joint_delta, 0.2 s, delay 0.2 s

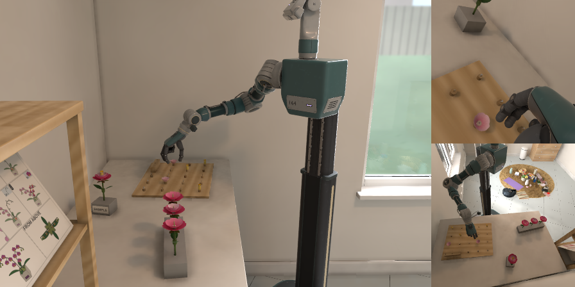R joints -48 45 41 103 50 -48 14, 289 -562 128, -3 1 -100, 89 -46 -3, 44, tips 15 17 125, 24 76 126, 6 77 126, -10 40 66, -22 39 59. Torso joints 848. Base. Camera 1376 856 727, -67 -69 -28, -72 69 0

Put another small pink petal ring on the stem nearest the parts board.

R478473562382566554424499t500500500i500500500r500500500l500500500 B500500500
